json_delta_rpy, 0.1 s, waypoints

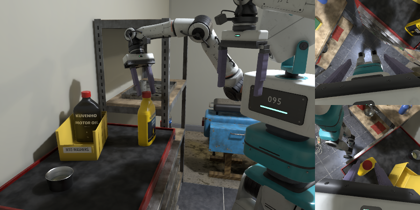R 404 -423 229, 1 45 -89, 100 -2 0, 56. L 304 -27 312, 0 0 -100, 0 -100 0, 128. Camera 898 460 473, -51 -81 -29, -85 53 0

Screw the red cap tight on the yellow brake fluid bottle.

{"right": {"position": {"x": 0.4, "y": 0.5, "z": 1.7}, "rotation": {"roll": -12.2, "pitch": 0.0, "yaw": 33.1}}, "left": {"position": {"x": -0.2, "y": 0.2, "z": 0.0}}}
